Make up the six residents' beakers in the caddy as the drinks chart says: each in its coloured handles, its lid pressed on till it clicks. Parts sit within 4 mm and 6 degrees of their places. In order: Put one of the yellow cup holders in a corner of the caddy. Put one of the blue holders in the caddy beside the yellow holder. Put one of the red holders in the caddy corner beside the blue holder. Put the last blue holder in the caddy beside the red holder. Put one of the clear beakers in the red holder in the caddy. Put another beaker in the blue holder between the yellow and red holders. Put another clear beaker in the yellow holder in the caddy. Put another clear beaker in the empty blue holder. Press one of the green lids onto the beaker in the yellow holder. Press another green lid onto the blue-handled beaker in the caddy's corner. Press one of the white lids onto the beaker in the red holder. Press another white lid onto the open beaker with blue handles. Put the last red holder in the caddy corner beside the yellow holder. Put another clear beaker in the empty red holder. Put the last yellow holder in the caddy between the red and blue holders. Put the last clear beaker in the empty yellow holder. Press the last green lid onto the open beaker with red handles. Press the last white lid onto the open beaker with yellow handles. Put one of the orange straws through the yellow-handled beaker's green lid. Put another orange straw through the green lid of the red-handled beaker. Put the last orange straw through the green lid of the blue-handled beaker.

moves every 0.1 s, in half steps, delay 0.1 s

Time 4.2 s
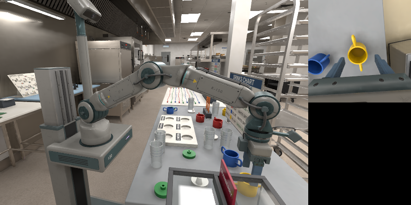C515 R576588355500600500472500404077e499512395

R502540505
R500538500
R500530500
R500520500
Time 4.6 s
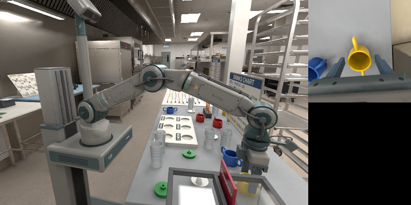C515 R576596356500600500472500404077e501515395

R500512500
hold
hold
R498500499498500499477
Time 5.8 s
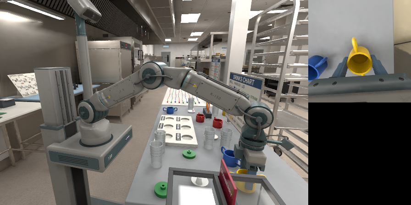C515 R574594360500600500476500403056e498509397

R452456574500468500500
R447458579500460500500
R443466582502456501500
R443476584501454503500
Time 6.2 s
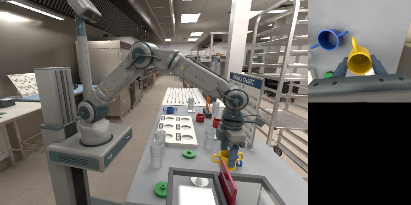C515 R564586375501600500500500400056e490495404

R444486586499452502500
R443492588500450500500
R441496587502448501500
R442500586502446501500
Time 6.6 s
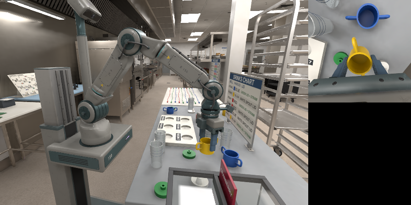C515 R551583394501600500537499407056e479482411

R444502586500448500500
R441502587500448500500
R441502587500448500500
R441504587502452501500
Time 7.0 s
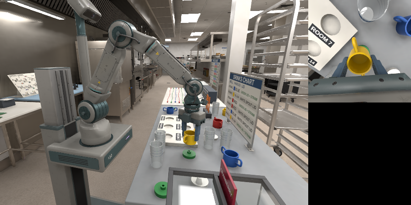C515 R537584415501600500574499432056e466473419

R441504587501454503500
R444504586499456502500
R445506584500460500500
R445510582502466501500
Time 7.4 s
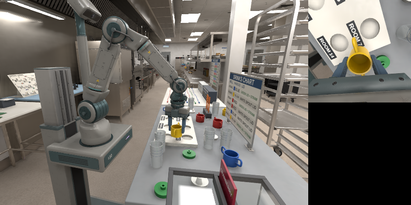C515 R524585434500600499592499460056e459469425

R456518565502476501500
R473528541500486500500
R486526521
R495512507
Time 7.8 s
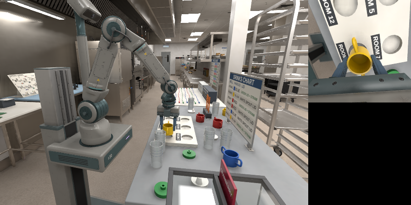C515 R517590444500600500596500472056e458468428

R498502499
hold
hold
R500500500
R499508502
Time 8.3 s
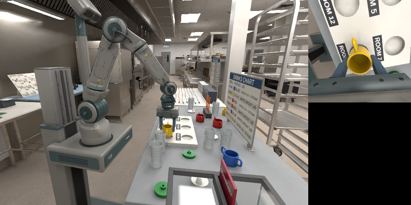C515 R517591444500600500596500472056e459468428

R499514502500498500500
R499514502
R500512500
R498514499
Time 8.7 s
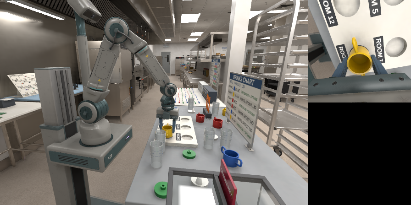C515 R517593444500600500596500473056e461469428

R500514500
R500512500
R500510500
hold
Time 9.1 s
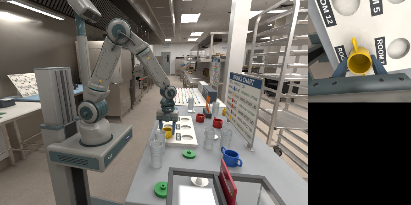C515 R517596444500600500596500473056e463470428

R500504500
hold
hold
R500500500500500500526
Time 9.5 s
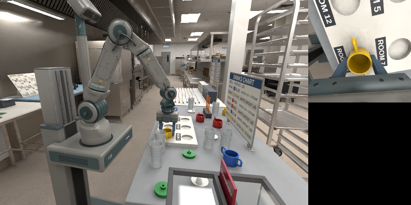C515 R517597444500600500596500473056e464470428

hold
hold
hold
R500496500
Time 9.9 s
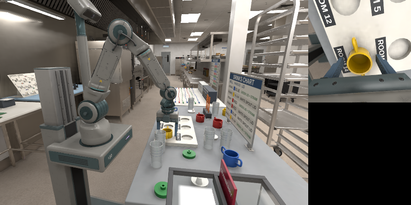C515 R517597444500600500596500473082e464470428

R500480500
R503458497
R514438486
R531428473502498501500
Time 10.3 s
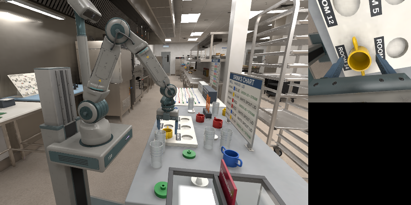C515 R517593444500600500596500473082e460469428

R548432460
R561444447500496500500
R568452439
R571458438500496500500
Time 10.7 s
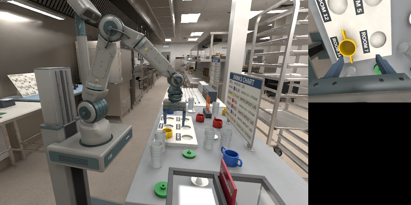C515 R529577434500600500597500475082e458468424

R573472437500494500500
R574490435500494500500
R575508433500496500500
R575520433500496500500
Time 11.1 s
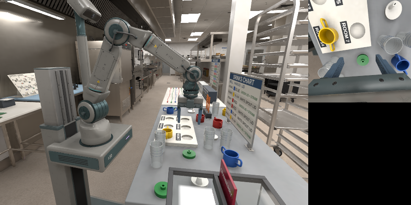C515 R545572420500600501598500479082e469474417

R576526436498494499500
R576526436499496497500
R574526435501496498500
R574526435501496498500
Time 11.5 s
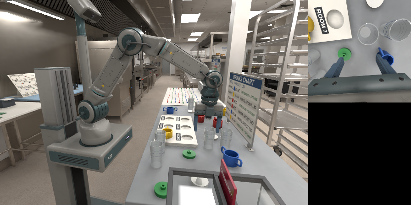C515 R559576408499600500598501482082e479482411

R573530437499496497500
R567532443498496499500
R549534458
R530532475
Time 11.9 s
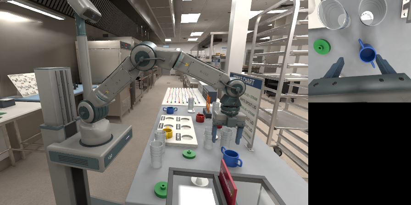C515 R575582394500600500599501485082e492497404

R513518488
hold
R500500500
hold
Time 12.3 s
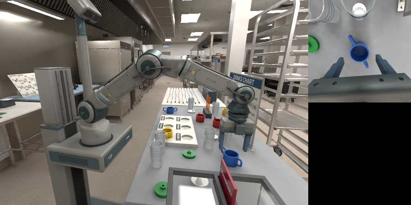C515 R579587391500600500599500485082e496502402

R499502502500500500494
R500512506
R502526511
R501538509
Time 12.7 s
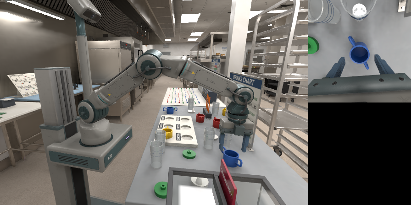C515 R579589392500600500599500485076e497503403

R499542502
R498534499
R500526500
R500516500
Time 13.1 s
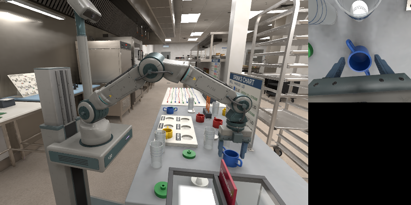C515 R579597393500600500599500485076e498505402

R500508500
R500504500
hold
hold
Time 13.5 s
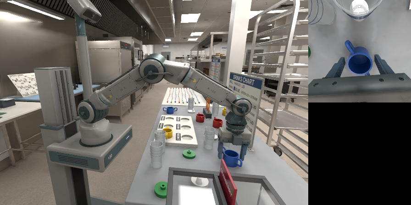C515 R579599393500600500599500485076e499506402

hold
R500498500501500498478
hold
R500500500500500500500
R500500500
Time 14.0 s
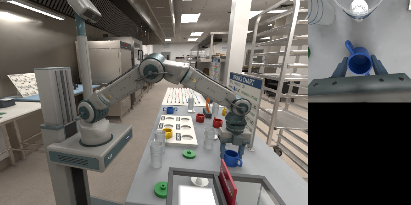C515 R579599393501600500599500485057e499506402

R500488500
R500468500500500500496
R500442500500502500500
R500418500500504500500
